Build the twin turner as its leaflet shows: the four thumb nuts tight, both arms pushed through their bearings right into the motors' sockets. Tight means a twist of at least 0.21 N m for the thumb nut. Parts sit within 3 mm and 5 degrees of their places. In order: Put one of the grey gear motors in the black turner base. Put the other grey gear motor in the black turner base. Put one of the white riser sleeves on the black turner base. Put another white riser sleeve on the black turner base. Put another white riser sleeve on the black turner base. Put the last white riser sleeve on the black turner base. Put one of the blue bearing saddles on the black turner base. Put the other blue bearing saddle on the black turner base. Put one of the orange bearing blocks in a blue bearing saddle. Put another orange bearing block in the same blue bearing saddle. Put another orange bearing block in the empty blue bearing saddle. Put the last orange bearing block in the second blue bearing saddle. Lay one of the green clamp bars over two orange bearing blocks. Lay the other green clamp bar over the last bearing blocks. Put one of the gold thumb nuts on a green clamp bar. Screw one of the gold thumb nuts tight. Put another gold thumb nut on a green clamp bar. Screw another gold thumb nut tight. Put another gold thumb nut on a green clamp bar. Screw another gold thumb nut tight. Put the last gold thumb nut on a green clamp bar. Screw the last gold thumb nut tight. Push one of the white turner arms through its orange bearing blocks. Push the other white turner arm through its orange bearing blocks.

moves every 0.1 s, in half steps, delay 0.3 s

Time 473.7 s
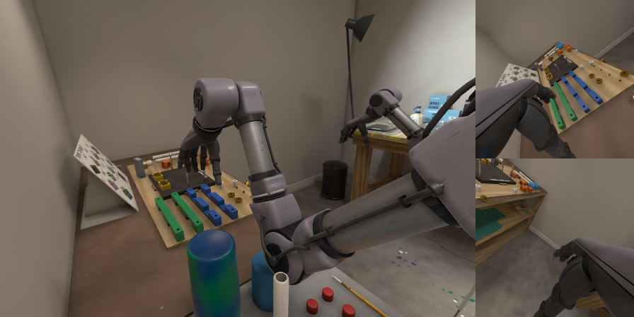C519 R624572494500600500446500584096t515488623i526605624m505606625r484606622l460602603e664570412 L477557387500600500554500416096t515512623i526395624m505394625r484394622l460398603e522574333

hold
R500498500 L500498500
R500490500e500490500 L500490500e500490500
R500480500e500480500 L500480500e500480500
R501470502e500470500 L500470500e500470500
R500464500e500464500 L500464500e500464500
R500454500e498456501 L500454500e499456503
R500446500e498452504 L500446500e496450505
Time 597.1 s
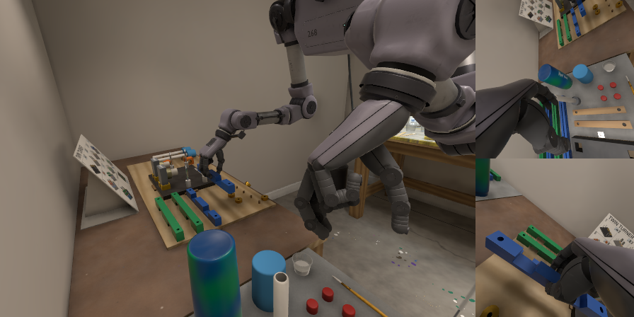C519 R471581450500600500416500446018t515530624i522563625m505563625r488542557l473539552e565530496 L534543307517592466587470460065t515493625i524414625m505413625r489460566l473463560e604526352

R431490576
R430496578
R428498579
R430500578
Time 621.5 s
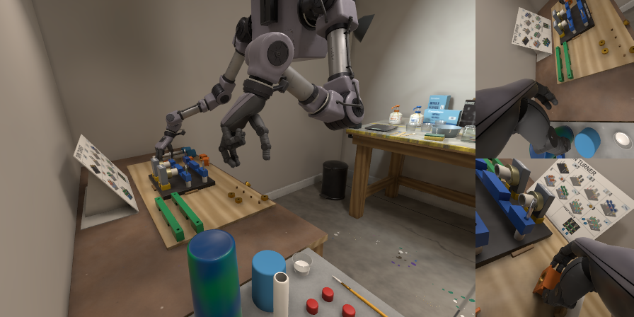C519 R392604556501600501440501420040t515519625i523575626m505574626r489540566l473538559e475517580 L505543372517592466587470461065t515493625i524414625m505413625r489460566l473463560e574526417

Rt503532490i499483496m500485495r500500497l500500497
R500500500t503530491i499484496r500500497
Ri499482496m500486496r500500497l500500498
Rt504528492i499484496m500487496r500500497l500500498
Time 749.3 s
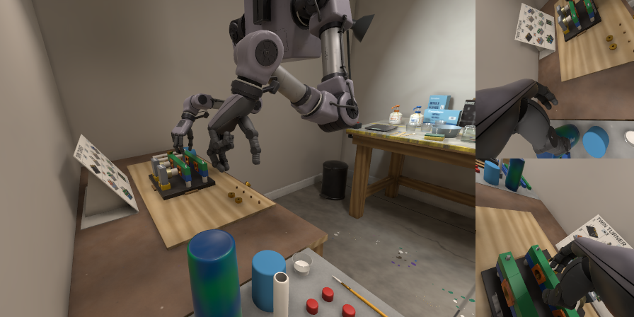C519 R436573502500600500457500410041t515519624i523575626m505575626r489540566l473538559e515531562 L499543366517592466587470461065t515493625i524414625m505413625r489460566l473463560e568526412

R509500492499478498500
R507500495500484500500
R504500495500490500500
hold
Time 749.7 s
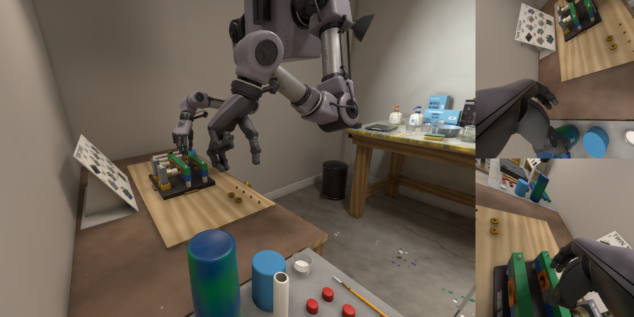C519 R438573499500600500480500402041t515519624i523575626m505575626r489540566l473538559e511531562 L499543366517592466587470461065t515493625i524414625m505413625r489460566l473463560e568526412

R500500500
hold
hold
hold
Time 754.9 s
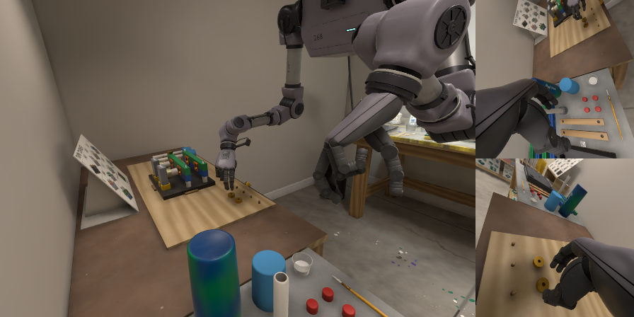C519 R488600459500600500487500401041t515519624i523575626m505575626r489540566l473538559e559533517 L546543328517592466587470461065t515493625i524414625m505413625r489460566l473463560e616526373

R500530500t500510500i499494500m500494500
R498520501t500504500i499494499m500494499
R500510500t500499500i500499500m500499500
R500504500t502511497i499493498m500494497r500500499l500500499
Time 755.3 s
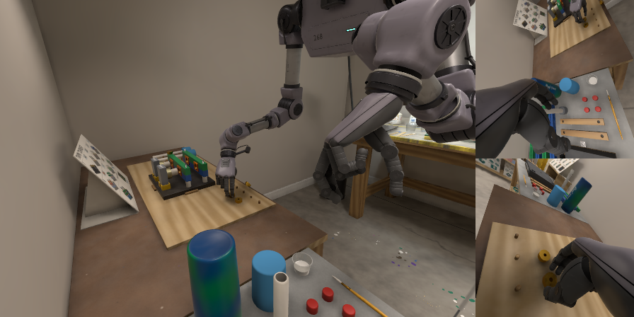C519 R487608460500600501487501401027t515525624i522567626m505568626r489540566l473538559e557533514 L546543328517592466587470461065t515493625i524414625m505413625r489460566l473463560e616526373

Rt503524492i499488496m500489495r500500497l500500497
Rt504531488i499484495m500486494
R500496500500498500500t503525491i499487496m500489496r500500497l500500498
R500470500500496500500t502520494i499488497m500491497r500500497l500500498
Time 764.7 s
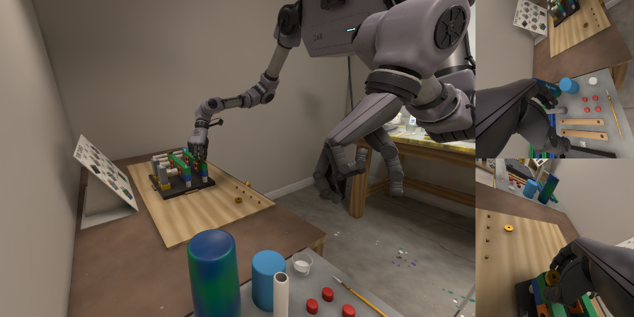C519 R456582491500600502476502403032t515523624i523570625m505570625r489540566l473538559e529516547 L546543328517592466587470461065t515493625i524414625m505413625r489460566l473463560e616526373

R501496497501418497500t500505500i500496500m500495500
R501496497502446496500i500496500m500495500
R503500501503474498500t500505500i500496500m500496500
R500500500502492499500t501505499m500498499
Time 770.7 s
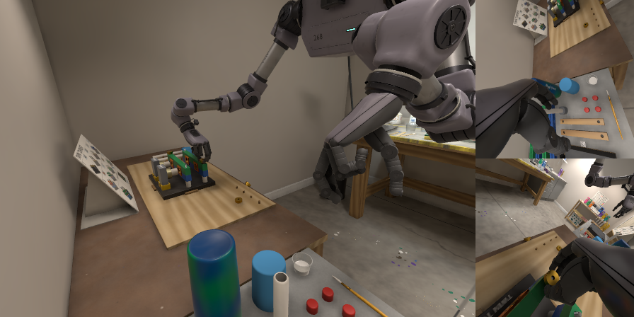C519 R456581490501600500577499437025t515526624i522566625m505565625r489540566l473538560e510518521 L546543328517592466587470461065t515493625i524414625m505413625r489460566l473463560e616526373

R504500502500604500500t502516496i499492498m500494498r500500497l500500497
R503500501498610501500t503518494i499490497m500492497r500500497l500500498
R503500501498612501500t504520494i499489497m500491497l500500498
R503500501498610501500t504521493r500500497l500500498
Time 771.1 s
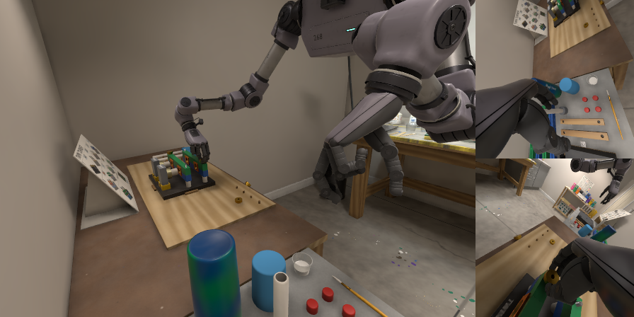C519 R455582490500600501555501417021t514530624i522567625m505564624r489540563l473538557e515518530 L546543328517593466587470461065t515493625i524414625m505413625r489460566l473463560e616526373

R503500501498610501500t504524491i499487496m500489496l500501498
R503500498499610503500t504524492r500501497l500501498
R502500496499610503500t504522492m500490496l500501498
R502500496499612503500t504521493i499488497m500491497r500501498l500501498
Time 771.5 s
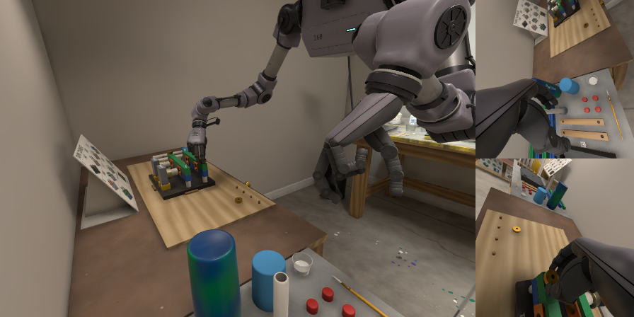C519 R456582491501600502480502402020t514530624i522566625m505564624r489540560l473538555e529516547 L546543328517593466587470461065t515493625i524414625m505413625r489460566l473463560e616526373

R501500497501610502500t504520493i499489497m500492497r500501499
R501500497502610503500t503519494i499490497r500501499l500501499
R499500496502610503500t503518495m500493498r500501499
R498500497501610502500t503517495i499491498
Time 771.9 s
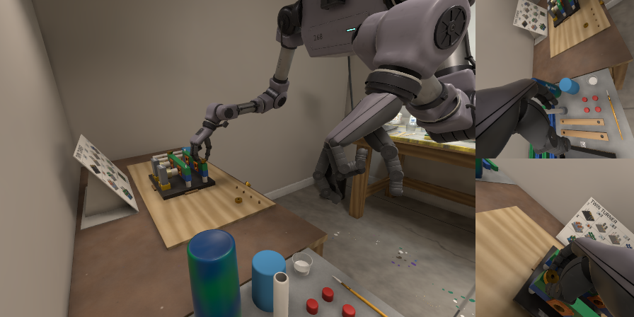C519 R456582491502600500416501446020t514530624i522566625m505563624r488541557l473539552e547524542 L546543328517593466587470461065t515493625i524414625m505413625r489460566l473463560e616526373

R498500497503610501500i499492498m500494498
R498500497503612501500t503517495
R498500497503610501500t503516495i499493498m500495498
R497500499503610501500t504515496
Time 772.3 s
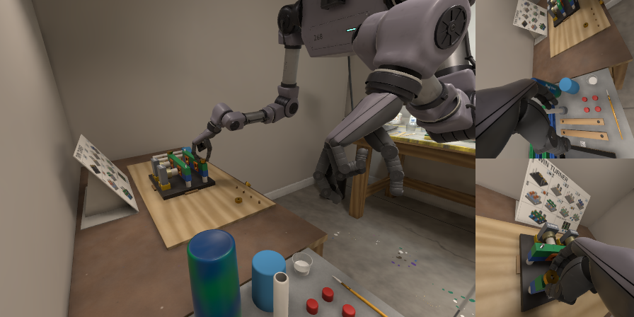C519 R456582490501600499402501522020t514529624i522565625m505563625r488543556l472540551e554532520 L546543328517592466587470461065t515493625i524414625m505413625r489460566l473463560e616526373

R497500499503612501500i499494498m500496498
R497498499503604501500t503511497i500496499m500497499
R497498499503582498500t501504499i500499500m500499500
R497498499502552499500t499500500i500500501m500500501
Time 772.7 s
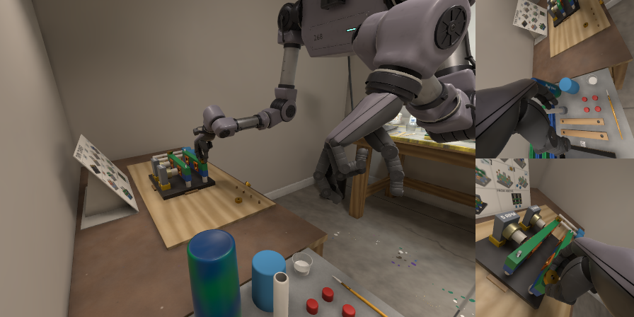C519 R456582490500600499448501585020t514528624i522565625m505563624r488543556l472540551e545533501 L546543328517592466587470461065t515493625i524414625m505413625r489460566l473463560e616526373

R497500499502526499500t500499500i500501500m500501500
R497500499502502499500
R498502501500456500500t501500499i500501499m500501499
R500502500500414500500t501498500i500503500m500502500
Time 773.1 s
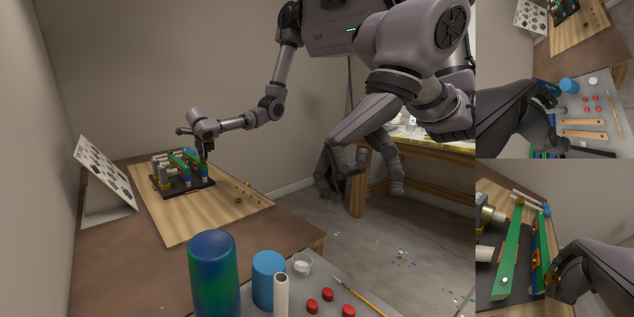C519 R456582490500600500500500600022t514528624i522566625m505564625r488543556l472540551e532530493 L546543328517592466587470461065t515493625i524414625m505413625r489460566l473463560e616526373

R503502501500396500500t501496500i500503500m500503499
R500500500500390500500t500497500i500502500
R501498502500392500500m500502500r500500501
R501498502498390501500m500502501r500498505l500499504
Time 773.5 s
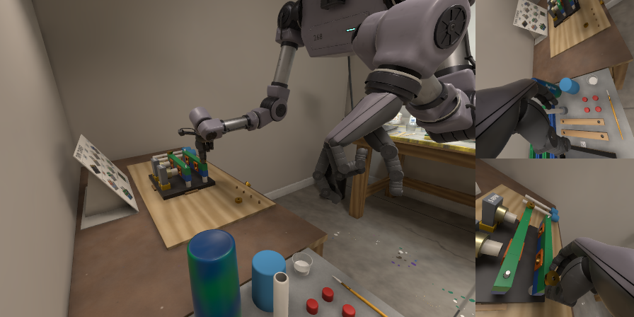C519 R456582490501600500477500597026t514526624i522568625m505566625r488543556l472540551e537532495 L546543328517592466587470461065t515493625i524414625m505413625r489460566l473463560e616526373

R501500502497392499500t501500500r500499505
R500500500497390499500r500499505l500499505
R500498500497390499500r500499505l500499504
R500498500497390499500r500499505l500499504
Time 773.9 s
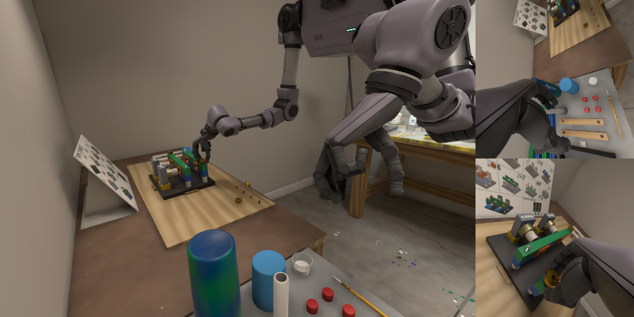C519 R456582490501600501415500552032t514523624i523570625m505569625r488542557l472540552e552534510 L546543328517593466587470461065t515493625i524414625m505413625r489460566l473463560e616526373

R498498501497390499500t500501500
R498498501496392501500
R499498503497390499500
R499498503496390498500
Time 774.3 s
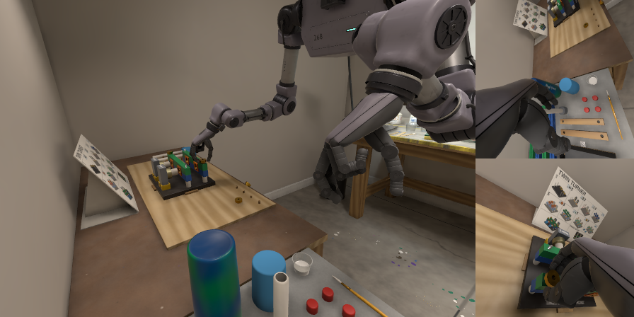C519 R456582490501600502403502475032t515523624i523570625m505570625r489540564l473538558e552529532 L546543328517593466587470461065t515493625i524414625m505413625r489460566l473463560e616526373

R499498498498390497500
R497496499498388497500
R499496498498390497500i500501500
R498496501498390497500
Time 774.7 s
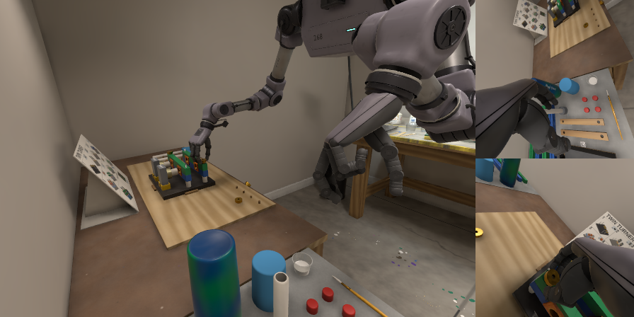C519 R456582490500600502448502415031t515523624i523570625m505570625r489540566l473538559e538519547 L546543328517592466587470461065t515493625i524414625m505413625r489460566l473463560e616526373

R500498500498392497500
R501498497498394497500t500501500m500499500
R499498496499418496500t500504500i500497500m500495500
R501498497501446497500
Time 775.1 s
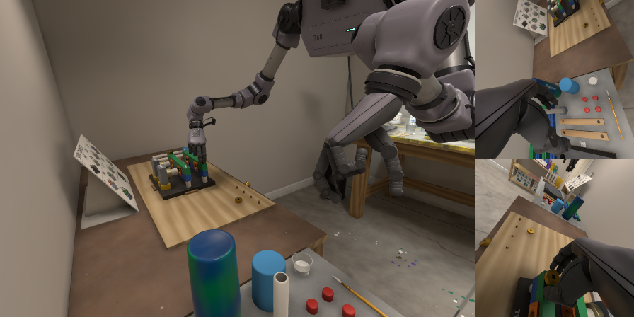C519 R456582491499600502525502403032t515523624i523570625m505570625r489540566l473538559e521517540 L546543328517592466587470461065t515493625i524414625m505413625r489460566l473463560e616526373

R502498499502474499500t500504500i500497500m500495500
Rt500503500i500497500
R500498500502498499500t500499500i500497500m500501500
Ri500497500m500501500
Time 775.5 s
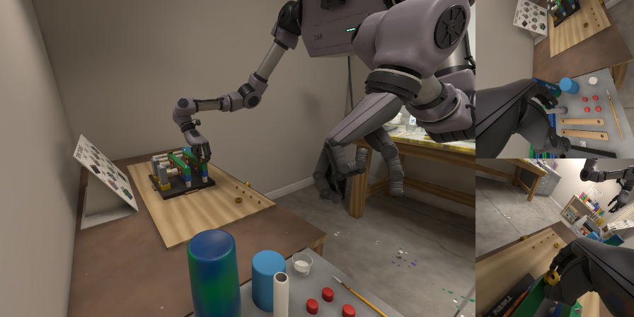C519 R456582490500600500572500431027t515526624i522569625m505567625r489540566l473538559e511518523 L546543328517592466587470461065t515493625i524414625m505413625r489460566l473463560e616526373

Rt501507499i500499500m500496499
R501500502502508499500t502518495i500494498m500491497r500500497l500500498
R499502503500544500500t501515496m500492497
R501502502500584500500t501515496i499493498r500500497l500500497
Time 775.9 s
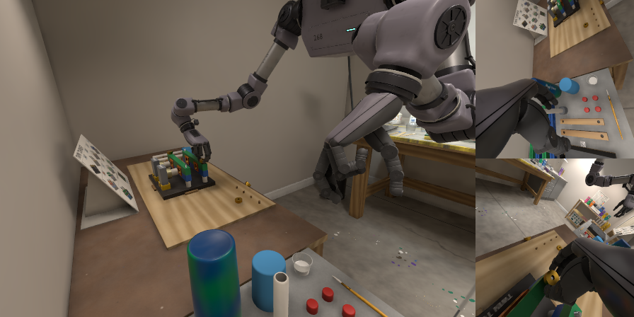C519 R456582490500600500577500437025t515526624i522567625m505566625r489540566l473538559e510519521 L546543328517592466587470461065t515493625i524414625m505413625r489460566l473463560e616526373

R501500502500604500500t502516495i499492498m500492497r500500497
R501500502500608500500t503518495i499491498m500491497l500500498
R503500501498610501500t503520494i499490497m500490496r500500497l500500498
R503500501499610503500t503521493i499489497m500489496r500501497l500500498
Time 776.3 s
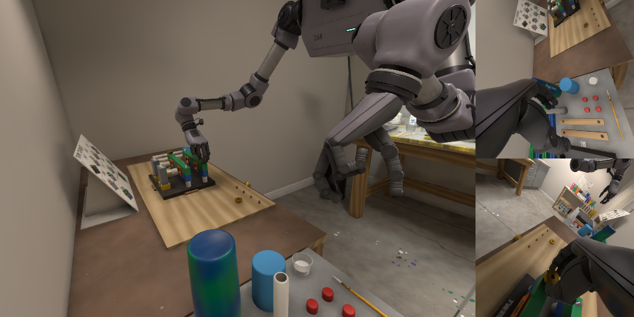C519 R456582490500600501555501416021t514529624i522566625m505564625r489540563l473538557e515518530 L546543328517593466587470461065t515493625i524414625m505413625r489460566l473463560e616526373

R503500501499610503500l500501498
R502500499499610503500t503519494i499490497m500490496r500501497l500501498
R502500499499608503500t503518494r500501498l500501498
R501500497499608503500t502517495i499491498m500491497l500501498
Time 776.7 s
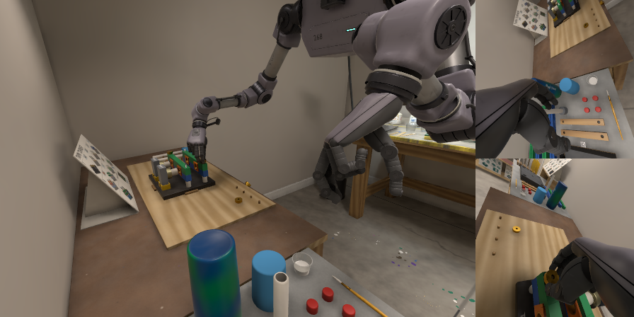C519 R456582490501600502479502402020t515530624i522566625m505564625r488541559l473538554e530517547 L546543328517593466587470461065t515493625i524414625m505413625r489460566l473463560e616526373

R501500497499610503500t502516495i499492498m500492497r500501499
R501500497502610503500l500501499
R499500498502610503500t502515496
R499500498503610501500i499493498m500493497
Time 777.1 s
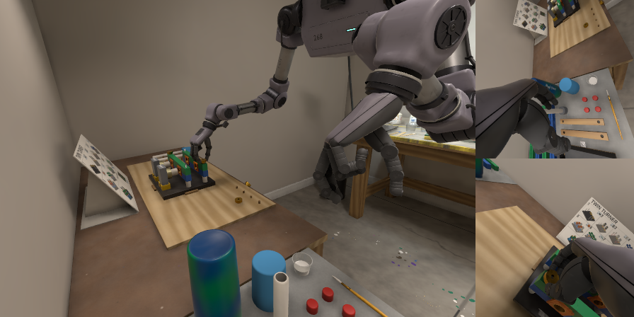C519 R456582491502600501422502438020t515529624i522566625m505563625r488542556l472539552e547524541 L546543328517592466587470461065t515493625i524414625m505413625r489460566l473463560e616526373

R499500498503610501500t502515496
R499500498503610501500
R499500498503612501500t503515496i500494499m500494498
R497500499503610501500
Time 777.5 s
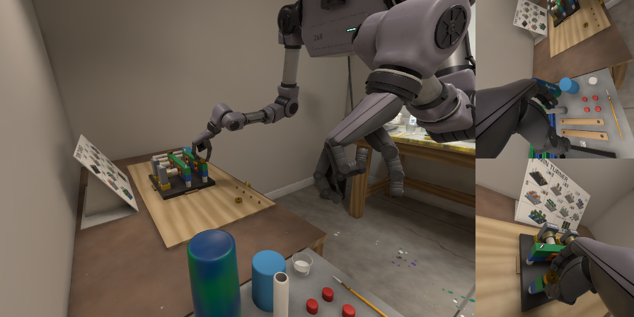C519 R456582490501600500401501512021t515529624i522566625m505563625r488543556l472540551e554532520 L546543328517592466587470461065t515493625i524414625m505413625r489460566l473463560e616526373

R497500499503610501500
R497498499503606501500t502511497i500496499m500495498
R497498499504580499500t501504499i500499499m500498499
R497498499502552499500t500499500i500501500m500501500
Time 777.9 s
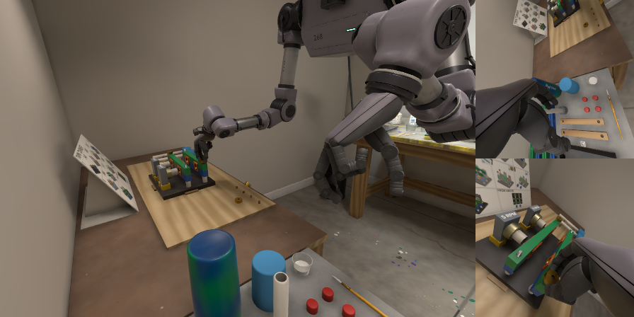C519 R456582490501600499447501585021t514528624i522565625m505563625r488543556l472540551e545533501 L546543328517592466587470461065t515493625i524414625m505413625r489460566l473463560e616526373

R498500501502526499500
R498500501500502500500t501499500i500501500
R500502500500458500500t501500500i500501500m500501500
R500502500500418500500t501498500i500503500m500503500
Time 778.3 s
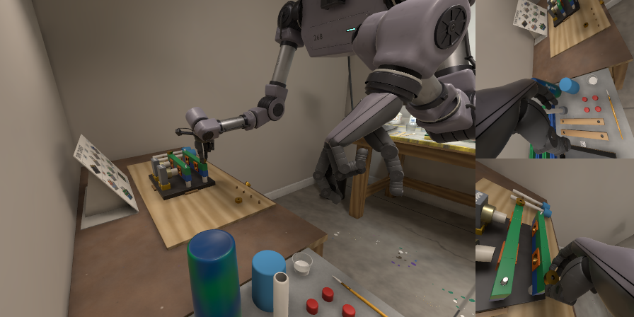C519 R456582490500600500503500600023t514527624i522566625m505564625r488543556l472540551e532530493 L546543328517592466587470461065t515493625i524414625m505413625r489460566l473463560e616526373

R502502499500398500500t500497500m500504500
R500500500500394500500m500503499
R501498502500394500500m500502500r500499502l500499501
R501498502498392501500r500499505l500499504
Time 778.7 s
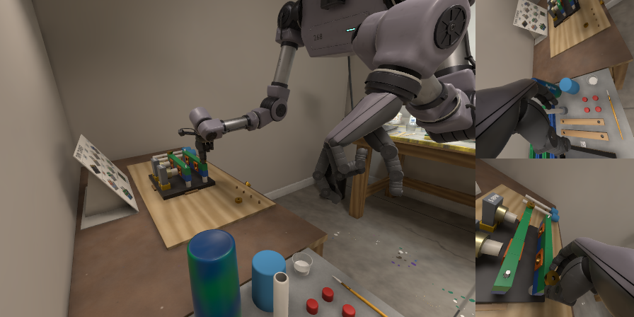C519 R456582490500600500477500597027t515525624i522568625m505566625r488543556l472540551e538532495 L546543328517592466587470461065t515493625i524414625m505413625r489460566l473463560e616526373

R501500502498392501500t501500500r500499505l501498505
R501500502498392501500m500501500r500499506l501498506
R500498500497394499500i500501500r500499505l500499504
R498498501497394499500r500499504l500500503
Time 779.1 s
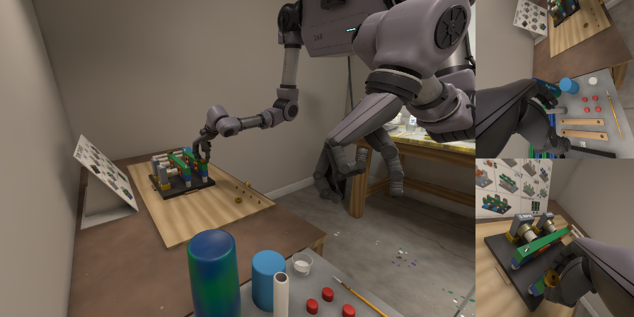C519 R456582490501600501422500562031t514523624i523570625m505569625r488542557l472540552e551534509 L546543328517593466587470461065t515493625i524414625m505413625r489460566l473463560e616526373

R498498501497394499500
R500498500497394499500
R500498500496392498500r500500501
R498498501496392498500
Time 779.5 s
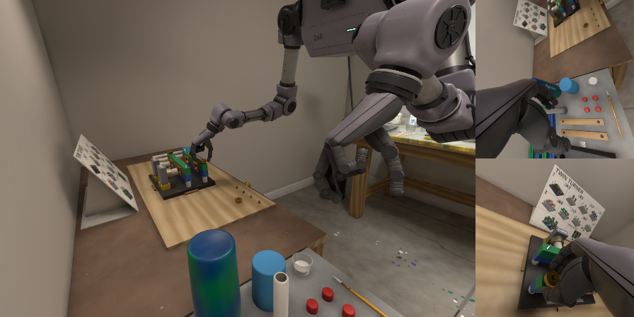C519 R456582490501600502402501480032t515523624i523570625m505570625r489540565l473538558e553529531 L546543328517593466587470461065t515493625i524414625m505413625r489460566l473463560e616526373

R498498501496392498500
R498498501498392497500
R499496498498394497500
R499496498498392497500
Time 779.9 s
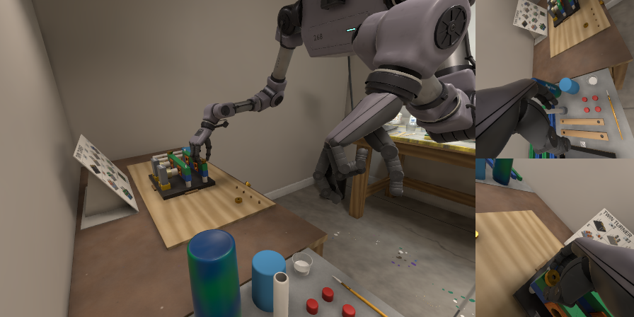C519 R456582490500600502436502424033t515523624i523571625m505571625r489540566l473538559e539520547 L546543328517592466587470461065t515493625i524414625m505413625r489460566l473463560e616526373

R499496498498392497500
R499498498498394497500t500502500i500499500m500498500
R499496498499420498500t500505500i500496500m500495500
R502498499501448497500
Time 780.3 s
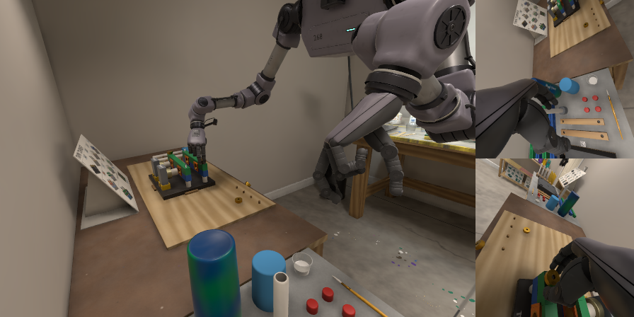C519 R456582491500600502516502401033t515523624i523571625m505571625r489540566l473538559e523517541 L546543328517592466587470461065t515493625i524414625m505413625r489460566l473463560e616526373

R503500501502474496500t500504500i500496500m500495500
R501498497t500500499i500501500m500499500
Rt501510497i500497499m500496498r500500499l500500499
R500500500500500500500t501518495i499492498m500493497r500500497l500500497
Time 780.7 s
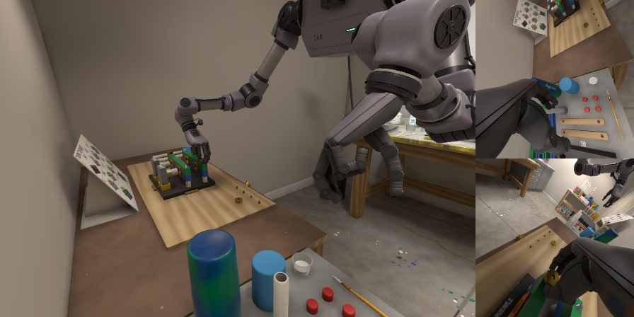C519 R456582491500600500568500427026t515527624i522568625m505567625r489540566l473538559e512518525 L546543328517592466587470461065t515493625i524414625m505413625r489460566l473463560e616526373

Rt502522493i499490497m500490496
Rt502522493i499490497r500500497l500500498
R500500500500506500500t503523493i499489497m500490496r500500497l500500498
R500500500501542502500l500500498
